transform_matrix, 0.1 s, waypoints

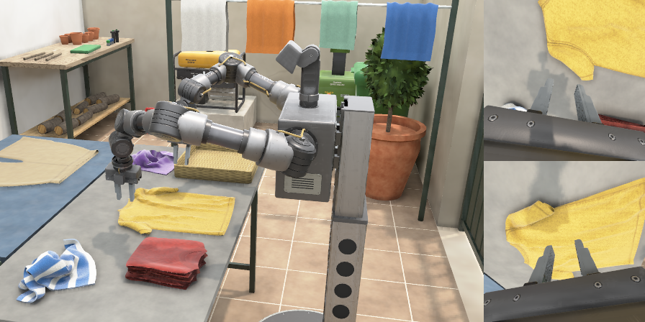R 545 -151 158, 4 22 -97, -100 1 -4, 35. L 650 169 143, 5 -14 -99, -100 -1 -5, 35. Base. Camera -21 1690 923, 16 -92 -37, -98 -18 1
right matrix: 0.003 -0.999 0.038 0.545 -0.976 0.006 0.220 -0.151 -0.220 -0.038 -0.975 0.158; gripper: 0.035
left matrix: 0.002 -0.999 0.052 0.650 -0.990 -0.009 -0.144 0.169 0.144 -0.051 -0.988 0.143; gripper: 0.035
base: 0.000 0.000 0.000

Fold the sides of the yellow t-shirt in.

right matrix: 0.006 -1.000 0.018 0.520 -0.971 -0.001 0.241 -0.134 -0.240 -0.019 -0.970 0.155
left matrix: 0.008 -0.999 0.043 0.646 -0.988 -0.014 -0.152 0.169 0.152 -0.042 -0.987 0.138
